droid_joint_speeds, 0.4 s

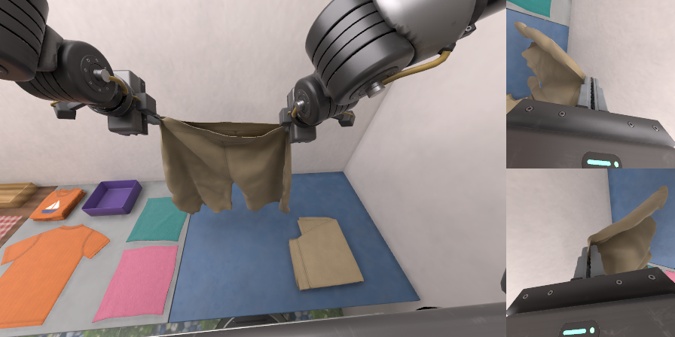R joints 141 15 -117 129 -67 -11 -70, 531 -137 583, 71 -1 -71, -71 -1 -71, 3. L joints 144 31 -115 130 -69 -7 96, 533 214 620, 71 0 -71, 71 0 71, 3. Torso joints 940. Base. Camera 131 -6 837, 70 -5 -72, -7 -100 0

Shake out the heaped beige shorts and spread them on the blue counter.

[0.00, 0.00, 0.00, 0.00, 0.00, 0.00, 0.00, 1.00, 0.00, 0.00, 0.00, 0.00, 0.00, 0.00, 0.00, 0.99, 0.000, 0.000, 0.000, 0.000]
